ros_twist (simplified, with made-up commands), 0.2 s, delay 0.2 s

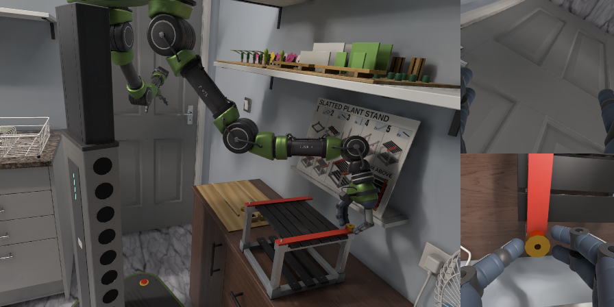R 384 -773 1011, 2 10 -100, 24 97 10, 27, tips 0 -22 145, 12 22 146, -12 22 147. L 531 685 1111, 33 34 -88, -94 6 -33, 126, tips 0 75 145, 12 -74 147, -12 -74 147. Base. Camera -440 -1066 1471, 66 68 -32, 73 -67 8

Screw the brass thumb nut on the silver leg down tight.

right_twist: {linear: {x: 0.002, y: 0.002, z: 0.002}, angular: {x: 0.02, y: 0.01, z: -0.44}}
right_gripper: {position: 0.012}
right_thumb: {thumb_x: 0.000, thumb_y: 0.041, thumb_z: -0.017}
right_index: {index_x: 0.000, index_y: -0.031, index_z: -0.010}
right_middle: {middle_x: 0.000, middle_y: -0.027, middle_z: -0.009}
left_twist: {linear: {x: 0.000, y: 0.000, z: 0.000}, angular: {x: 0.00, y: 0.00, z: 0.00}}
left_gripper: {position: 0.126}
left_thumb: {thumb_x: 0.000, thumb_y: 0.000, thumb_z: 0.000}
left_index: {index_x: 0.000, index_y: 0.000, index_z: 0.000}
left_middle: {middle_x: 0.000, middle_y: 0.000, middle_z: 0.000}
cmd_vel: {linear: {x: 0.000, y: 0.000}, angular: {z: 0.00}}
